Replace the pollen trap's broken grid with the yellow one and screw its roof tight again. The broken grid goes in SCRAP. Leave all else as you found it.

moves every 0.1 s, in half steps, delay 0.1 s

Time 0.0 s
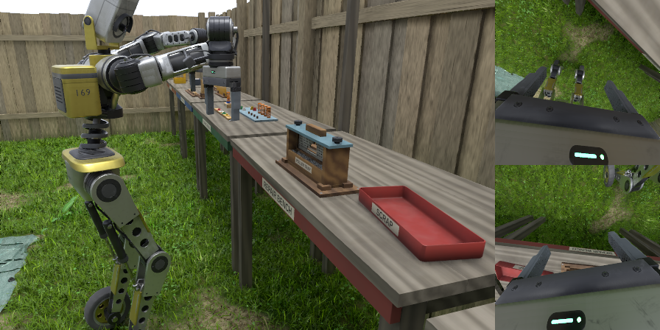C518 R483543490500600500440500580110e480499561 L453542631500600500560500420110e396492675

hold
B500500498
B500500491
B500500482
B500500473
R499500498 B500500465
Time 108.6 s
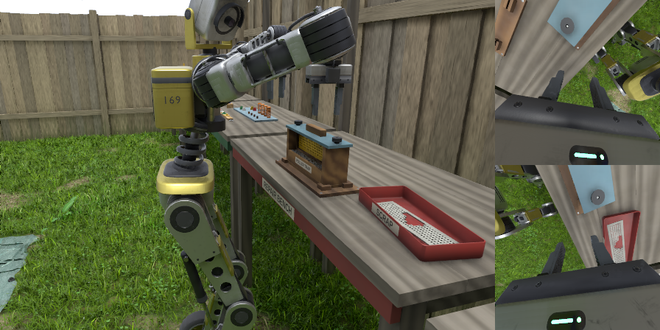C518 R553542493500600500599500511050e535494424 L527542585500600500428500431050e496506647

done
